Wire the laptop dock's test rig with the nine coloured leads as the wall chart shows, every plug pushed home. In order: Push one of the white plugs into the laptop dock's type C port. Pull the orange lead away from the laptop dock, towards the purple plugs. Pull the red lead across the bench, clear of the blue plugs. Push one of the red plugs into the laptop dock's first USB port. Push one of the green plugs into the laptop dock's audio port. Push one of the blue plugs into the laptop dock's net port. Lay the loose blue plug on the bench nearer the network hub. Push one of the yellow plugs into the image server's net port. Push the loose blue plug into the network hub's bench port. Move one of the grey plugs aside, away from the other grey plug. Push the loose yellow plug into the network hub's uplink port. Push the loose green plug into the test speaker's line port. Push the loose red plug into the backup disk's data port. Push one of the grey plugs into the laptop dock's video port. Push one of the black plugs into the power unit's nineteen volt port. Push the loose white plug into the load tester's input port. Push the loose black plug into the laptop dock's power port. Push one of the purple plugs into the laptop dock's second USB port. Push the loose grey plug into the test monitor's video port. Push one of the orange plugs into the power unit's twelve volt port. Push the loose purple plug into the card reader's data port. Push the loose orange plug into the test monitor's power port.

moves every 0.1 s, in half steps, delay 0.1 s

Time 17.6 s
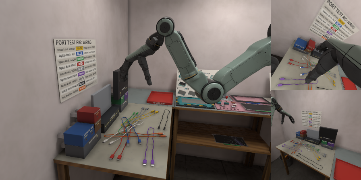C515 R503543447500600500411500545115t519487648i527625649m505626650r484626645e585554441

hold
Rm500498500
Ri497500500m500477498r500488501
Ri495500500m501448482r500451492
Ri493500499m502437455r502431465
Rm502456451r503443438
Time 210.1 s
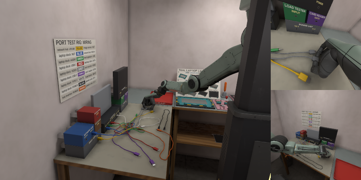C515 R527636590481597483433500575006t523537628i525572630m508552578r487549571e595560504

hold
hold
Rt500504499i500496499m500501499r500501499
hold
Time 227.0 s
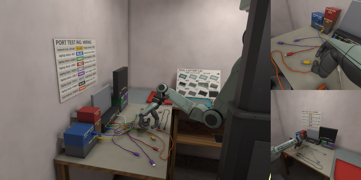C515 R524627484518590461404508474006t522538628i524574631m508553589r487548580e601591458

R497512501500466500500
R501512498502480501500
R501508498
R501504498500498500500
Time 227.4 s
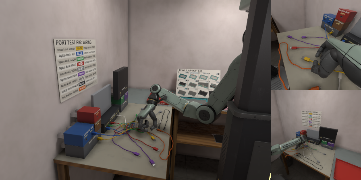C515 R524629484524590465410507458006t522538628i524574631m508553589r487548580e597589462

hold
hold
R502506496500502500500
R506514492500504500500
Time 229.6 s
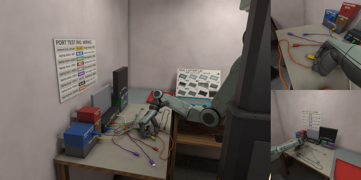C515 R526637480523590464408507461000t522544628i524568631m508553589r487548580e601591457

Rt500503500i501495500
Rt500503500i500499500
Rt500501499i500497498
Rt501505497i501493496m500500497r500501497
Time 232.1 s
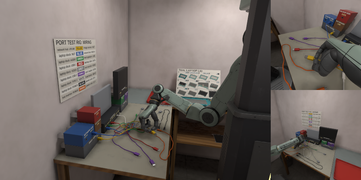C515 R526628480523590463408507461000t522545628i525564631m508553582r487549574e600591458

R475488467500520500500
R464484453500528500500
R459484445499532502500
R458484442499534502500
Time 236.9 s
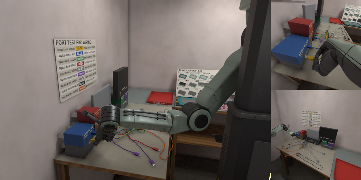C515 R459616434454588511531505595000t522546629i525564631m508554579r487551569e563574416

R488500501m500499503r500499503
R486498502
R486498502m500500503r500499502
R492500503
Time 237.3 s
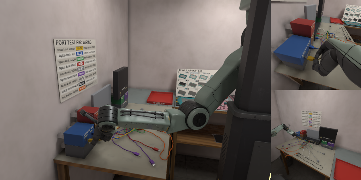C515 R456616435453588511531504595000t522546629i525565631m508553581r487550572e560572416

Rt501505498i501494497
hold
Rt501506497i501493497m500500499r500501499
hold
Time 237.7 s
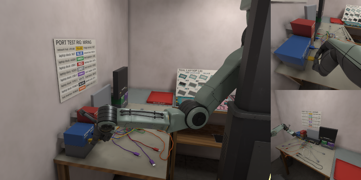C515 R456616435453588511531504595000t521546629i525565631m508553583r487549573e560572416

Rt502507496i501492496m500500497r500501498
hold
Rt502508496i502491495m500501497r500500498
hold
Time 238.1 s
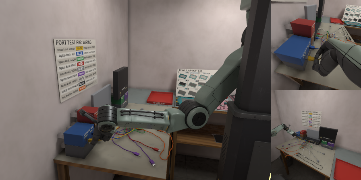C515 R456616435453587511531504595000t521546629i525564631m508553579r487550571e560572416

Rt502510495i502490495m500500498r500501498
R498500499
R505500498m500500498r500501498
R514500498
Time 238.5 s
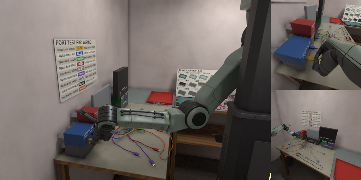C515 R456616435453587511531505595000t521546629i525564631m508553577r487551569e561572416

R519500495
hold
hold
R500500500
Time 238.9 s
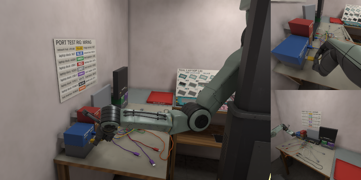C515 R459616434453587511531505595000t521546629i525564631m508554576r487552568e563574416

hold
hold
R499500502498502505500
R497500503493504512500
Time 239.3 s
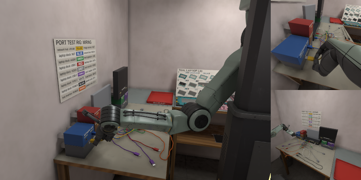C515 R459616434452587511531505595000t521546629i525564631m508554576r487552568e564574417

R492500503492502514500
R489500504496500509500
R488500503498502504500
R486500502
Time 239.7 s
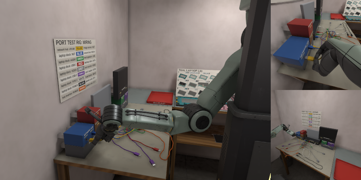C515 R457616435446584508532511594000t521546629i525564631m508554576r487552568e564575418

R490498502
hold
hold
R497500501
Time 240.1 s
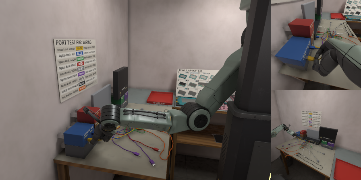C515 R455616435446584508533512594000t521546629i525564631m508554576r487552568e563574418

Rt502511494i502489493
R491498500t504518490i504483489m500500501r500500501
R484494502t505522487i505479486
R481494503501502498500t505522486i505479485
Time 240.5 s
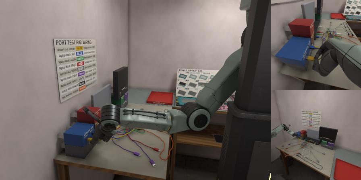C515 R454616435446584508533512594000t521546629i525564631m508554577r487552568e562573418

R479496504t505523485i505478484
R479496504m500500499r500500499
R483498504t505524485i505477483
hold
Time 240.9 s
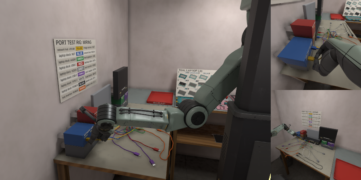C515 R453616435447584509534511594000t521547629i525565632m508554577r487552568e560571417

hold
R493498501t505523486i505478484
R500500500500500500500t504514491i503487490m500500504r500499503
R503500499t502499498i500502497m500498509r500499506
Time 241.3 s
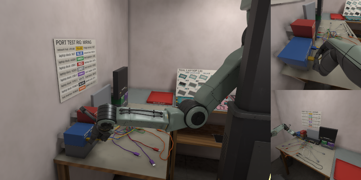C515 R453616435447584509534511594000t521547629i525565632m508553576r487551568e560572417

Rt501491500i499510499m500499511r500496509
R505494502t501490501i499511500m500500508r500497508
R512488507500502500500t500492501m500501504r500499506
R525482528498510499500t500497500i499502500m500500502
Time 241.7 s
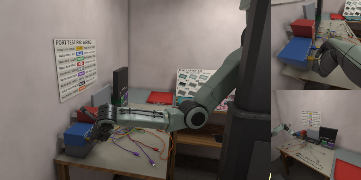C515 R454615435447584509534511593006t522538629i524574630m508552588r487548578e561573418

R537478551494520499500
R546480575491528500500m500500501
R550486590489536500500t500501500
R549496598489540500500
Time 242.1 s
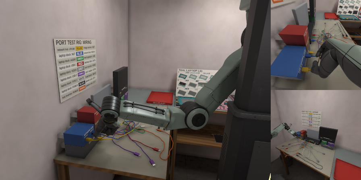C515 R462611449449585514549516586008t522537629i524575630m508552589r487548580e564575424

R545504601488542501500
R544510603487542501500
R544514604487544501500
R542516604487544501500
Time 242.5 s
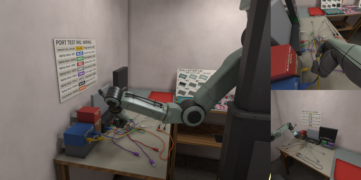C515 R473612471453586521573524564007t522538629i524575630m508552590r487548580e563575435

R540520603487544501500
R538522602486544502500
R537524604486542502500
R537524604488542503500
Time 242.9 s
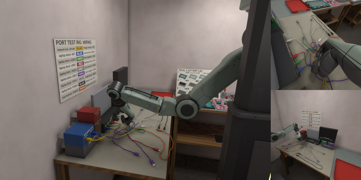C515 R482617494459588526589531533007t522538629i524575630m508552590r487548580e561572448

R537526604487542505500
R536524603486542507500
R535524600486540507500
R528522580489530506500
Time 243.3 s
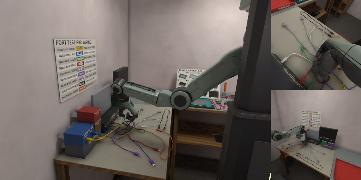C515 R490623518465589529593537500007t522538629i524575630m508552590r487548580e559565464

R519518556494520504500
R509510528
R502504510500502500500
hold
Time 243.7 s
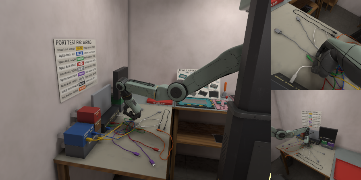C515 R494626528467589530591539486007t522538629i524575630m508552590r487548580e558561470

R500500500
hold
hold
R498506504499500502500
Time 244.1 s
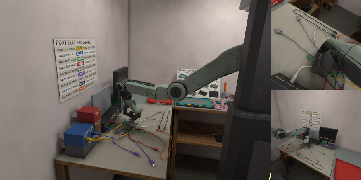C515 R494626528467589530591539486007t522538629i524575630m508552590r487548580e558561470

R495514507499502502500
R493520510
R493522512
R493520510
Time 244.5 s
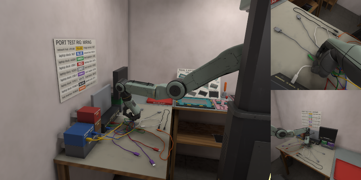C515 R492630530466589530591539485007t522538629i524575630m508552590r487548580e556558472

R494518508
R495512507
R498506504
hold
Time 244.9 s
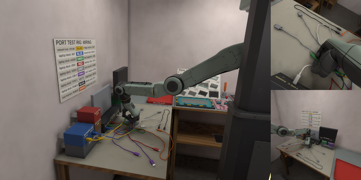C515 R491634532466589530591539485007t522538629i524575630m508552590r487548580e554554473

R500500500
hold
hold
Ri500498500
Rt500504500i501495500
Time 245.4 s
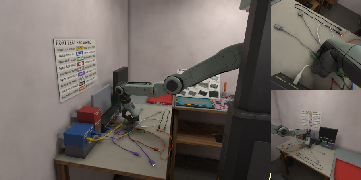C515 R491634532466589530591539485007t522538629i524575630m508552590r487548580e554554473

hold
Rt500504500i501495500
Rt500503500i500495500
Rt500503500i500495500
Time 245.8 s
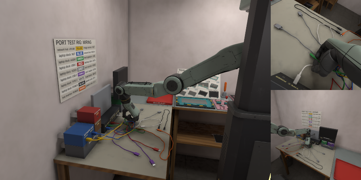C515 R491634532466589530591539485000t522542629i525569631m508552590r487548580e554554473

Rt500503500i500495500
Rt500504500i501495500
Rt500505499i500500499
Rt501503498i501497498
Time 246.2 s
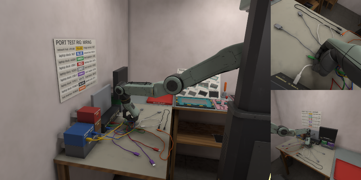C515 R491634532466589530591539485000t522544630i525565632m508552590r487548580e554554473

Rt501506496i501492496m500500497r500500497
Rt501509495i502489495m500499496r500500496
Rt501510495i502489494m500500496
R498494499m500500496r500500496
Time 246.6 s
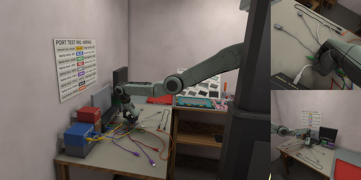C515 R491634532466589530591539485000t522545629i525564631m508552586r487548576e554554473

R497490497m500500496
R495484496m500500496r500500497
R495480496m500500496r500501497
R493476497
